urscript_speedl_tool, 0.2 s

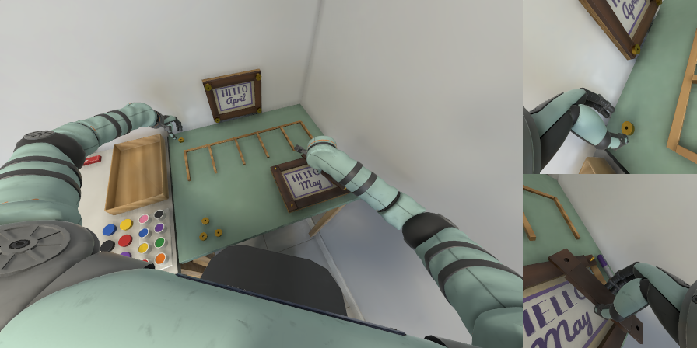R 226 541 368, 0 100 0, 79 0 61, 27, tips 12 19 104, 17 58 105, 3 59 105. L -387 556 578, 0 100 0, -15 0 -99, 42, tips 13 -12 104, 18 -67 106, 3 -67 105. Base. Head 12 53. Camera 615, -1 84 54, 100 1 0

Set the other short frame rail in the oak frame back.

speedl(in_tool([-0.041, 0.110, -0.002, -0.02, 0.03, 0.70]), a=5) # right
rq_move(216) # right
set_thumb([0.000, 0.000, 0.000]) # right
set_index([0.000, 0.000, 0.000]) # right
set_middle([0.000, 0.000, 0.000]) # right
speedl(in_tool([0.000, 0.000, 0.000, 0.00, 0.00, 0.00]), a=5) # left
rq_move(120) # left
set_thumb([0.000, 0.000, 0.000]) # left
set_index([0.000, 0.000, 0.000]) # left
set_middle([0.000, 0.000, 0.000]) # left
set_base([0.000, 0.000, 0.00])
set_head([0.00, 0.00])
